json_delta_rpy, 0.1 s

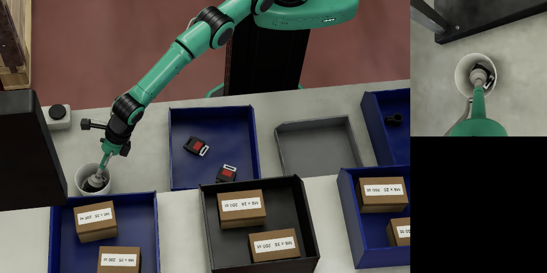R 525 -616 29, 29 -43 -85, -94 2 -34, 40. Camera 1450 -440 1742, -52 7 -85, 12 99 1

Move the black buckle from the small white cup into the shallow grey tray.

{"arm": {"position": {"x": -3.3, "y": 4.8, "z": -0.9}, "rotation": {"roll": 0.9, "pitch": 0.9, "yaw": 0.0}}}
